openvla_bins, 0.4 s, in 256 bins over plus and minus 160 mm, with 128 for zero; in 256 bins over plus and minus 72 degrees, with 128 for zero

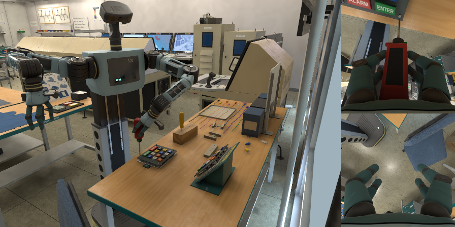R -527 35 957, 2 94 35, 7 35 -94, 78, tips 19 -47 131, 19 47 131, -19 47 131, -19 -47 131. L -170 96 1244, -57 67 48, -32 35 -88, 35, tips 19 23 129, 19 -28 131, -19 -26 130, -19 23 130. Base. Camera 703, -1 -94 -35

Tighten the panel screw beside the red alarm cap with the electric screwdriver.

128 128 128 128 128 128 178 128 128 128 128 128 128 128 128 128 128 128 128 132 115 130 128 128 128 45 128 128 128 128 128 128 128 128 128 128 128 128 128 128 128
